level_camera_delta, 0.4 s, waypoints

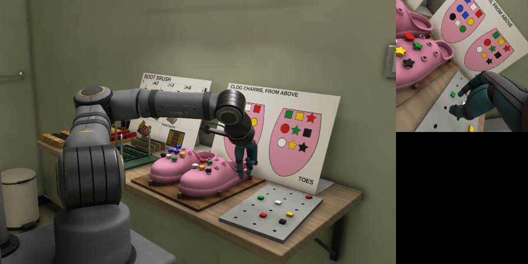R 132 327 888, 0 100 0, 62 0 78, 13, tips 13 22 105, 12 57 106, 6 37 62. Base. Camera 420, 1 24 97, 100 -3 0

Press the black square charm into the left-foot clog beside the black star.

R572542421499496500500t500499500i500500500m500500500 B500500500
